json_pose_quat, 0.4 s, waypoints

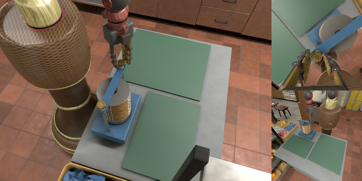R 347 -291 304, 0 0 -100, -88 -48 0, 38. Base. Camera 329 -854 959, 7 54 -84, 99 -14 0
{"arm": {"position": [0.347, -0.291, 0.304], "rotation": [0.000, 0.861, -0.509, -0.002], "gripper": 0.038}, "base": [0.000, 0.000, 0.000]}

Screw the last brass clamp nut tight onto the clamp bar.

{"arm": {"position": [0.347, -0.292, 0.304], "rotation": [0.002, 0.999, -0.036, 0.002]}}
